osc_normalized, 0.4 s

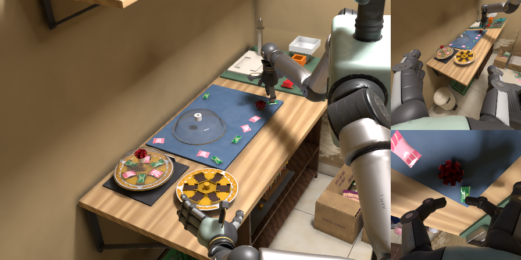R 363 -712 61, 1 -6 -100, 34 -94 6, 33, tips 0 -27 129, 23 102 129, 0 24 131, -23 102 129. L 403 309 351, 34 -91 -22, -91 -26 -32, 126, tips 0 76 145, 23 -74 147, 0 -74 147, -23 -74 147. Camera 170 1180 1230, 23 -79 -57, -97 -22 -8

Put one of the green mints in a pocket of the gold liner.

[-0.040, -0.163, -0.145, 0.035, -0.007, 0.004, 0.48, 0.000, 0.000, 0.000, 0.000, 0.000, 0.000, 0.000, 0.000, 0.000, 0.000, 0.000, 0.000, -0.001, -0.003, 0.001, 0.000, 0.000, 0.000, -1.00, 0.000, 0.000, 0.000, 0.000, 0.000, 0.000, 0.000, 0.000, 0.000, 0.000, 0.000, 0.000]
